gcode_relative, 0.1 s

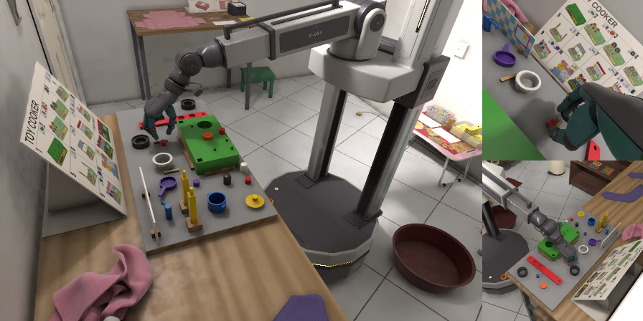R 749 -117 905, 0 0 -100, 100 -5 0, 29, tips 15 26 122, 23 69 123, 6 70 123, -9 31 78, -18 32 70. Base. Camera 1080 712 1473, -49 -62 -61, -80 59 4

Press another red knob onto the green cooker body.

G91 G1 X0.0 Y0.0 Z0.0 A0.0 B0.0 C0.0 S30.6
